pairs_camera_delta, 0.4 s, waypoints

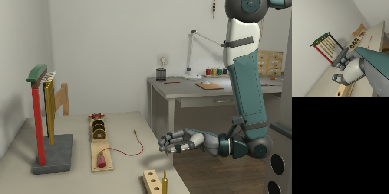R 57 130 760, -86 21 -45, -50 -21 84, 22, tips 15 29 125, 21 66 125, 4 65 125. Base. Camera 1217, 0 -97 -25

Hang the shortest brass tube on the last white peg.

position x=+0 y=+0 z=+0 thumb thumb_x=+0 thumb_y=+0 thumb_z=+0 index index_x=+0 index_y=+0 index_z=+0 middle middle_x=+0 middle_y=+0 middle_z=+0 | base forward=+95 left=+0 turn_left=+0.0
